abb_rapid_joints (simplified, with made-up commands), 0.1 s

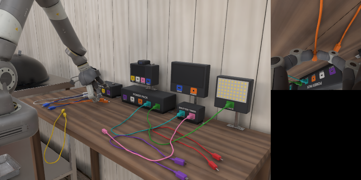R joints -26 27 0 115 -46 39 7, 571 149 39, 28 -23 -93, 77 63 8, 6, tips 0 -18 157, 30 124 158, 0 12 160, -30 126 156. Torso joints 718. Base. Camera -116 -783 392, 70 67 -25, 69 -72 0
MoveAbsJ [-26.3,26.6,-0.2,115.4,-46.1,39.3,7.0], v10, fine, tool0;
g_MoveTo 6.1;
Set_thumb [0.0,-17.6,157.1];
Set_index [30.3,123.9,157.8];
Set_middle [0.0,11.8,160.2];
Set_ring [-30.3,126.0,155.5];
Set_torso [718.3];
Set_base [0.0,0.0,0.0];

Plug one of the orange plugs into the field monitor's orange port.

MoveAbsJ [-26.0,24.3,0.2,116.6,-45.8,40.3,5.6], v100, fine, tool0;
g_MoveTo 0.0;
Set_thumb [0.0,-6.2,150.8];
Set_index [30.3,125.6,156.0];
Set_middle [0.0,-8.1,148.1];
Set_ring [-30.3,126.1,155.4];
